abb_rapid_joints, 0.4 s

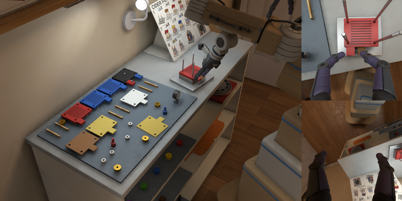R joints 133 10 -116 95 -69 39 83, 387 -133 267, 0 0 -100, 0 100 0, 126, tips 0 -74 146, 0 74 147. L joints 102 29 -125 119 -65 -30 -77, 416 266 61, 41 11 -90, 27 -96 1, 39, tips 0 30 147, 0 -25 147. Torso joints 500. Base. Camera -495 1073 871, 67 -41 -62, -52 -85 0
T_ROB_R: MoveAbsJ [132.6,9.8,-115.6,95.3,-68.9,38.8,83.5], vmax, fine, tool0;
T_ROB_R: g_MoveTo 126.1;
T_ROB_R: Set_thumb [0.0,-74.4,146.1];
T_ROB_R: Set_index [0.0,73.6,146.7];
T_ROB_L: MoveAbsJ [102.2,29.2,-124.8,118.9,-64.7,-30.1,-77.3], vmax, fine, tool0;
T_ROB_L: g_MoveTo 38.5;
T_ROB_L: Set_thumb [0.0,29.8,146.9];
T_ROB_L: Set_index [0.0,-25.4,146.8];
Set_torso [500.3];
Set_base [0.0,0.0,0.0];

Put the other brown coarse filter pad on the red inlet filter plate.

T_ROB_R: MoveAbsJ [132.6,9.8,-115.5,95.3,-68.9,38.9,83.5], vmax, fine, tool0;
T_ROB_L: MoveAbsJ [111.9,40.1,-127.1,131.3,-68.6,-27.3,-74.0], vmax, fine, tool0;
T_ROB_L: g_MoveTo 34.7;
T_ROB_L: Set_thumb [0.0,26.6,146.4];
T_ROB_L: Set_index [0.0,-25.3,146.9];
